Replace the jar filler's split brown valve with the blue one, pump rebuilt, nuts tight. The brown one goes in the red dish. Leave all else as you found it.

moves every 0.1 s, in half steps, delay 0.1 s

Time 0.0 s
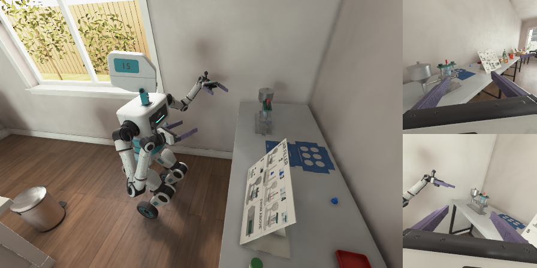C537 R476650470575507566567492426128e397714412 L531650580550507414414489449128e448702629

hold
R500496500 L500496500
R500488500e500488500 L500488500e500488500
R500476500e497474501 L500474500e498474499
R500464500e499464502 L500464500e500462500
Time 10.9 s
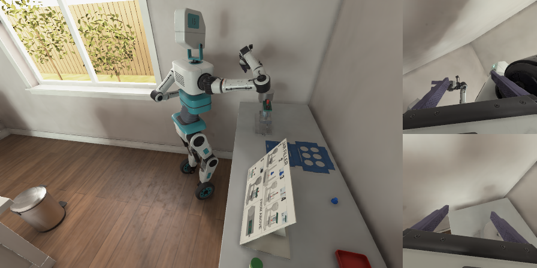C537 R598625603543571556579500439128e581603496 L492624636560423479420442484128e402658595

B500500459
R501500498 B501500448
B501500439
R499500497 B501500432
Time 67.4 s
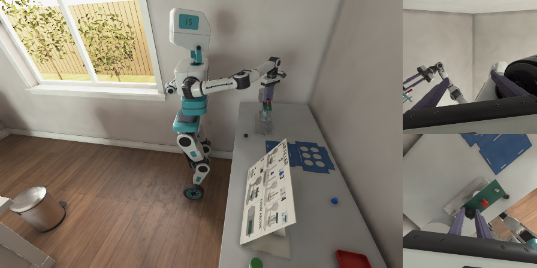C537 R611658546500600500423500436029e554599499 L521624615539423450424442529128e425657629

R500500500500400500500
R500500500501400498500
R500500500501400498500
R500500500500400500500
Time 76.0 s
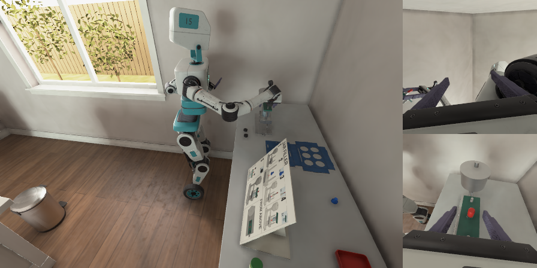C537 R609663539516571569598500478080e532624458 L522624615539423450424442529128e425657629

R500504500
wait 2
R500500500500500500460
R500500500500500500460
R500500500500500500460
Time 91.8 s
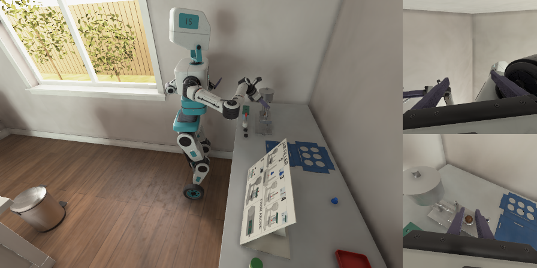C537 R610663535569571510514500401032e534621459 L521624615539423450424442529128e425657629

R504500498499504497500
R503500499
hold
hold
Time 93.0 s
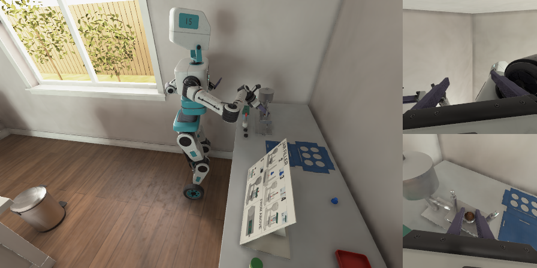C537 R611675535570571509513500401032e534627459 L521624615539423450424442529128e425657629

hold
R500500500500500500468
hold
hold
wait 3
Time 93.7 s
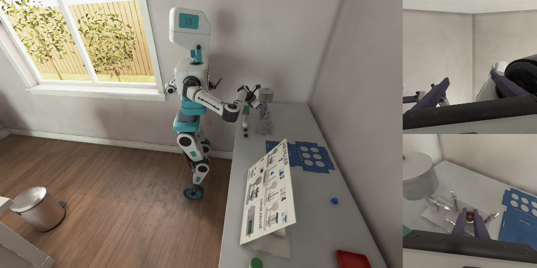C537 R611675535570570509513500401013e534627459 L521624615539423450424442529128e425657629

hold
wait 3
R494480499
R483456497
R457436494501498503500
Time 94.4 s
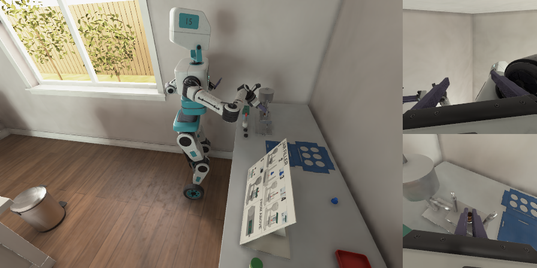C537 R609670534570571509513500401012e533625459 L522624615539423450424442529128e425657629

R437428492501494503500
R444416489499490502500
R460404489499486502500e473446472
R472398492499484502500e474444477 Le500500500
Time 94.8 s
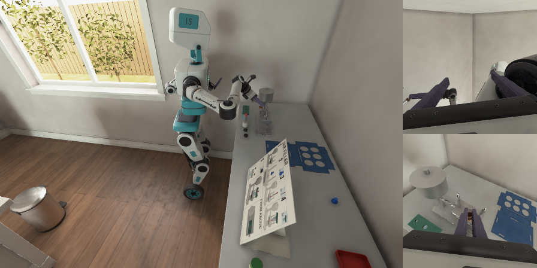C537 R599655532569571513518500402012e529619454 L521624615539423450424442529128e425657629

R480396495500484500500e479452485
R487404494500484500500e481458488
R490420494500486500500
R492442497500490500500
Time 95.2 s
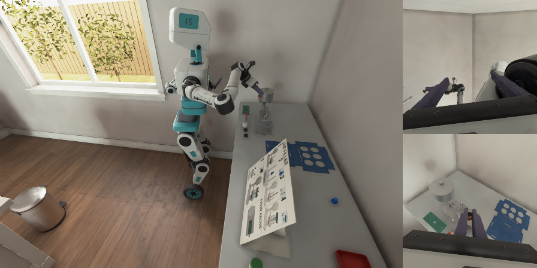C537 R594631531567571522531500405012e523606449 L521624615539423450424442529128e425657629

R497462498
R498478499501498498500
R498488499
R501494498500498500500
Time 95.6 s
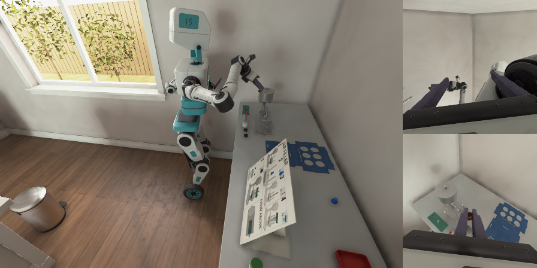C537 R593626531566571524534500406012e523605449 L522624615539423450424442529128e425657629

hold
R500500500
hold
hold
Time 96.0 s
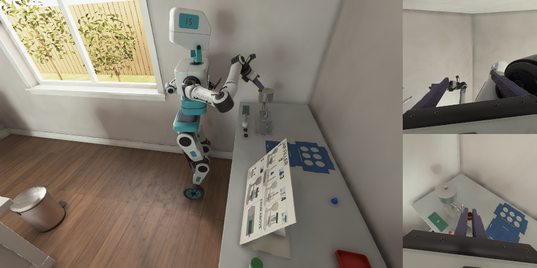C537 R593625530566571524534500406012e523604449 L522624615539423450424442529128e425657629

B500500498
B500500493
B500500488
B500500483
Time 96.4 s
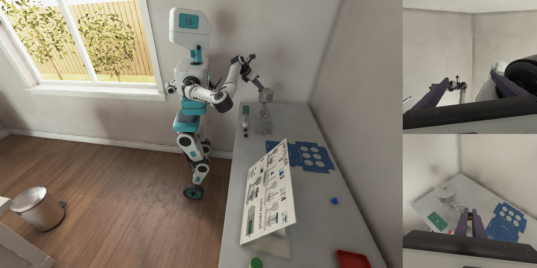C537 R592625528567571523532500405012e520604448 L522624614538423449424442531128e426657630

B500500478
B500500473
B500500469
B500500465
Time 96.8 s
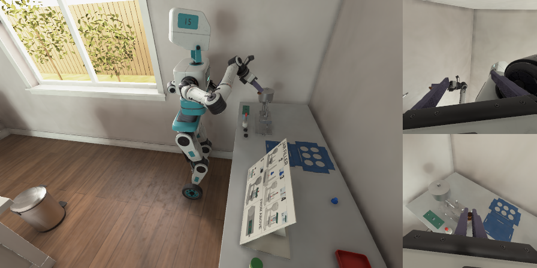C537 R588625518568571517525500403012e510604445 L525624610534423446427442537128e431657634

B500500460
R498500499 B500500456
B500500451
B500500447
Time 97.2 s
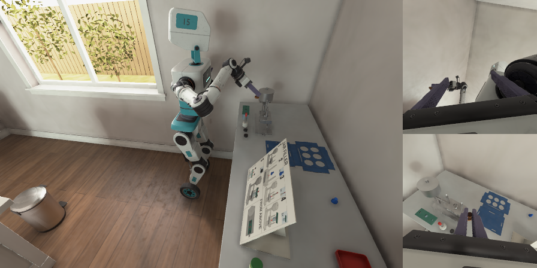C537 R581625505570571510513500401012e497604441 L529624604528423443432442545128e437657637

L501500498 B500500444
B500500441
B500500437
B500500433
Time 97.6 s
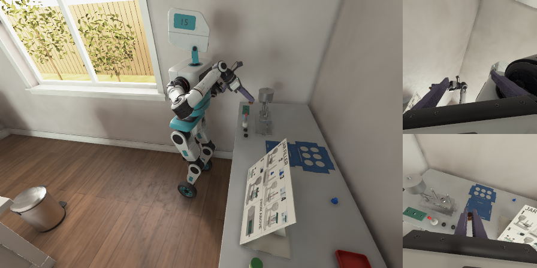C537 R565625485570571495493500400012e467605439 L534624591516423438442442558128e452657643

R499500497500502500500 B500500430
B500500428
R500500500 B500500425
B500500423
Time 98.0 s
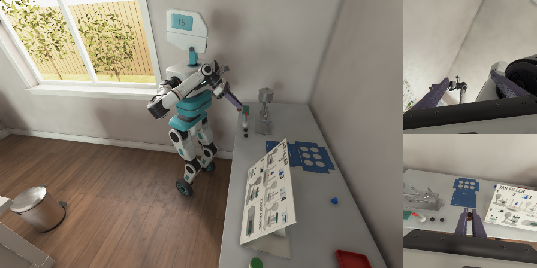C537 R546625468568571481473500404012e445605441 L536624579503423437454442568128e464657646

B500500421
B500500419
B500500418
B500500417
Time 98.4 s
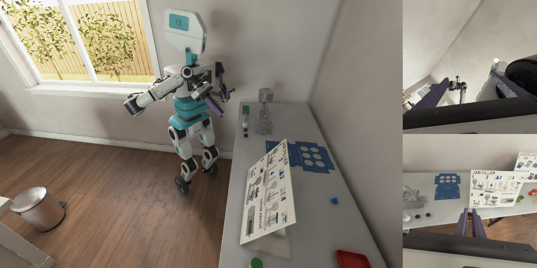C537 R514625452560571463448500415012e407604456 L535624561486423438475442578128e486657645

B500500416
B500500415
B500500415
B500500415
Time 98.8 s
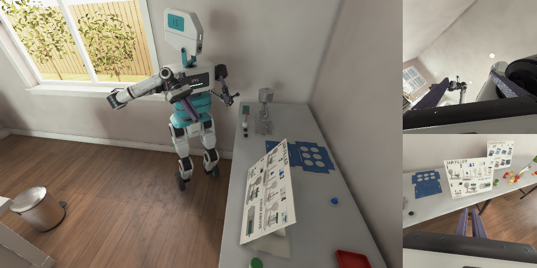C537 R485625445550571451430500429012e385604471 L531624547472423443493442581128e499657641

B500500415
B500500415
B500500416
B500500418
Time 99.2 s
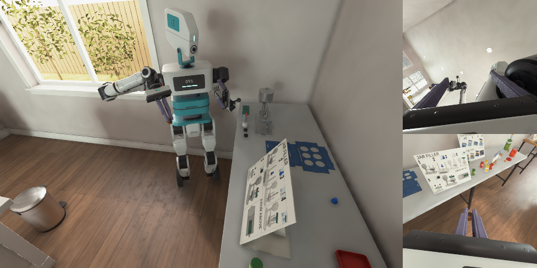C537 R451625446536571439414500449012e361605497 L522624532458423452514442581128e516657631

B500500419
B500500420
B500500422
B500500425
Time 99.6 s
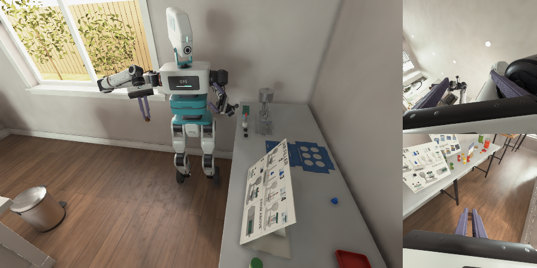C537 R420625455520571432404500472012e345605527 L510624521448423464534442574128e529657618

B500500428
B500500430
B500500432
B500500436
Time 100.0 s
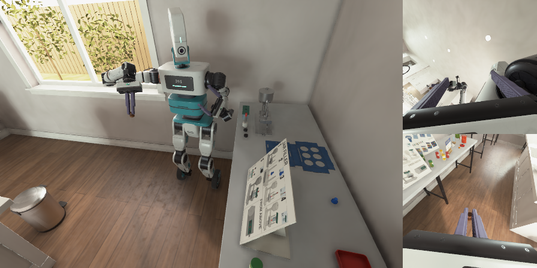C537 R393625471502571430400500497012e337605563 L496624513440423478551442564128e539657601

B500500439
B500500443
B500500446
B500500450
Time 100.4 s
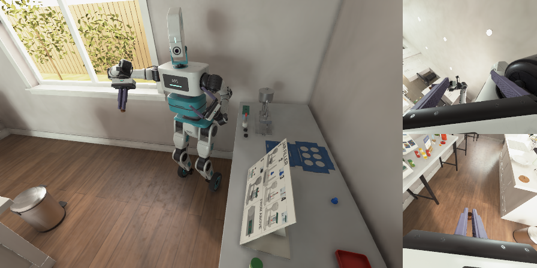C537 R378625485491571430401500513012e337605582 L486624510438423488561442555128e542657591

B500500455
R501500498 B500500459
B500500463
B500500468
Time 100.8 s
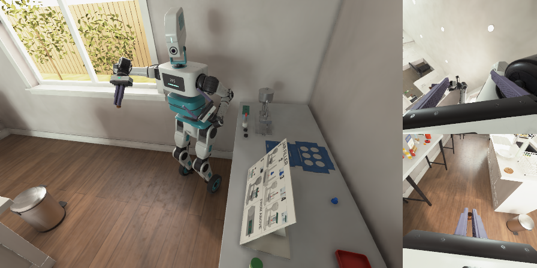C537 R365625500481571432404500527012e340604604 L476624509437423497568442545128e544657579

L502500501 B500500473
B500500477
B500500482
R501500498500498500500 B500500487
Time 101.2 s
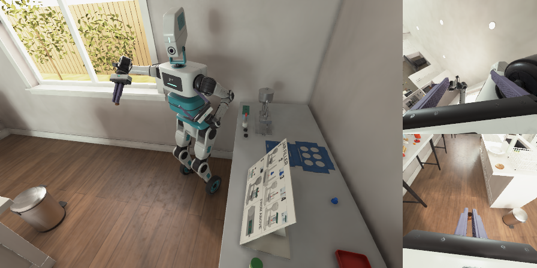C537 R360625508476571434406500534012e343604614 L472624509436423502571442540128e544657574

B500500492
hold
B502500501
B507500506
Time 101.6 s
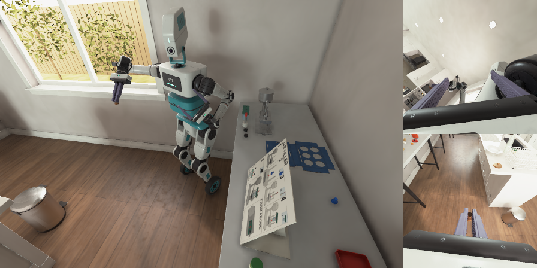C537 R360625509476571434406500535012e343605615 L471624509437423503572442539128e544657573

B513500512
B518500518
B523501523
R501500498 L501500498 B528501528
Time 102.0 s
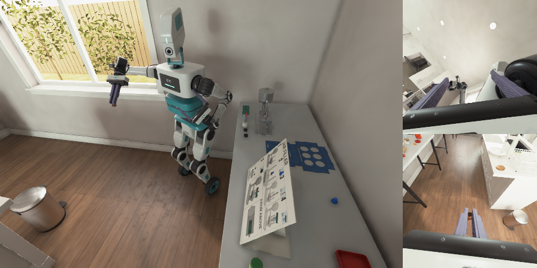C537 R358625500478571433405500531012e339605608 L469624504436423500570442542128e541657572

B533501532
B538501537
B543501541
B547502546
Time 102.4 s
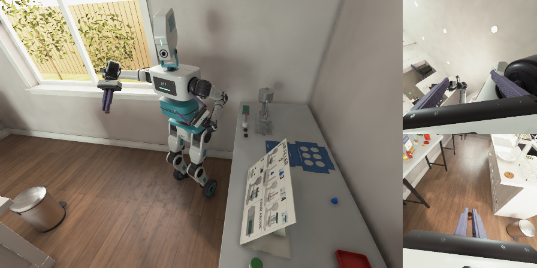C537 R356625473487571431402500519012e323604576 L466624491437423492564442550128e527657567

B551503550
R501500498 B554503554
B558503557
R501500498 L500500500 B561503560
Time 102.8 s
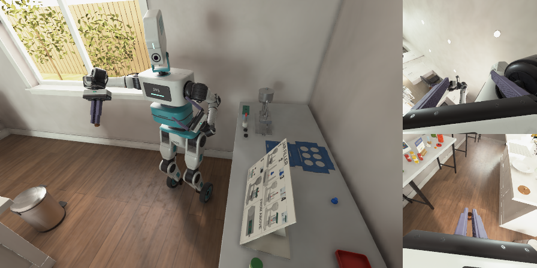C537 R358625443497571430400500505012e312604545 L464624476439423483556442559128e516657560

B564503562
B566504565
B568505567
B570505569
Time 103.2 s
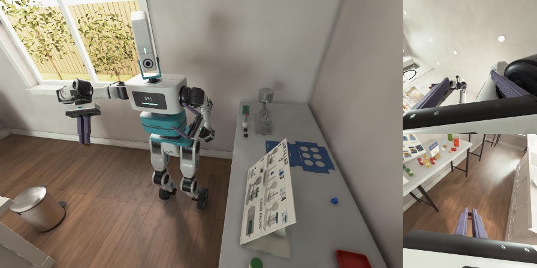C537 R369625395512571431401500483012e301604479 L465624451444423470542442570128e496657544

B571504570
B572504571
B573505571
B573505572
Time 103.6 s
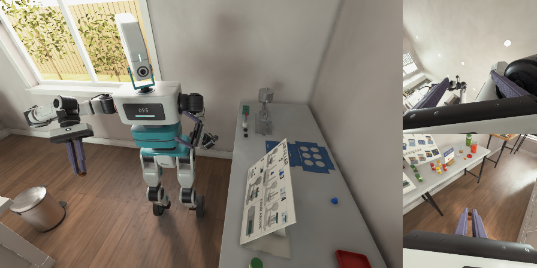C537 R387625358525571434407500464012e303604434 L470624431450423460528442577128e485657530

B572505572
B572505571
B571505569
B569504568
